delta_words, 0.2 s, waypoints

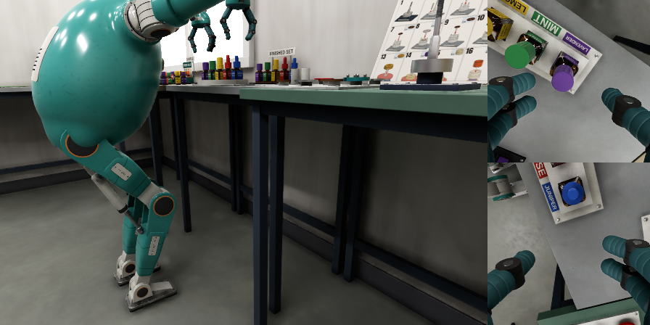R -16 -154 1134, 0 100 0, 94 0 35, 60, tips 0 -40 146, 12 38 146, -12 37 146. L -182 -135 1378, 1 100 -1, -91 1 42, 59, tips 0 39 146, 12 -37 147, -12 -38 147. Base. Camera 883, 0 28 96, 100 2 0

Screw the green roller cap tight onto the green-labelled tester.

R right 0 open 1t500500500i500500500m500500500 L left 22 up 13 away 22 ccw 1 open 1t500500500i500500500m500500500 B500500500
